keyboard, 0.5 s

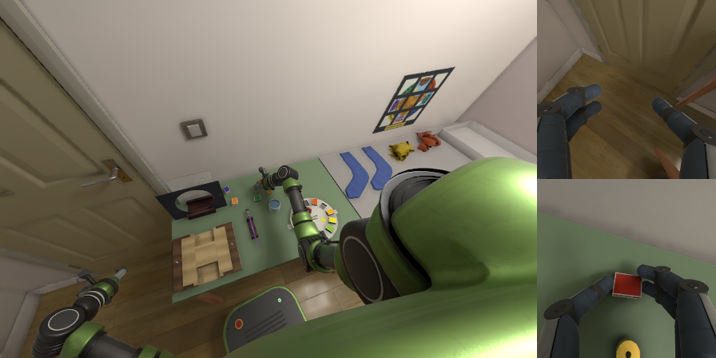R -38 794 606, -31 71 63, 78 -19 60, 28, tips 0 -23 145, 12 21 146, -12 24 147. L -584 729 109, -61 71 37, 66 19 72, 61, tips 0 40 146, 12 -38 147, -12 -38 147. Base. Camera 1610, 0 79 61, 100 0 0

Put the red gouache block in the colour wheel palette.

R> d51 r34 s30 e22 x16 thumb 0 2 -1 index 0 -1 0
